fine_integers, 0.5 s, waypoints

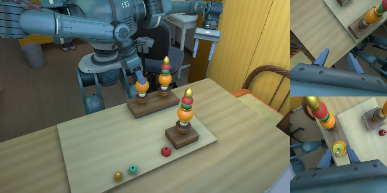R 336 27 962, 6 34 -94, 98 -18 0, 47. L 306 357 969, 27 -32 -91, -77 -64 0, 60. Base. Camera 958 -255 1404, -71 34 -62, 44 90 0
33604,2748,96226,-22264,-18483,-3930,4747,30563,35707,96855,26265,-12286,5807,6014,0,0,0

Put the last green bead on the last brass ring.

33626,-390,98861,-22263,-18481,-3937,4747,30577,35641,96899,26273,-12328,5790,6014,-69,-1,-3
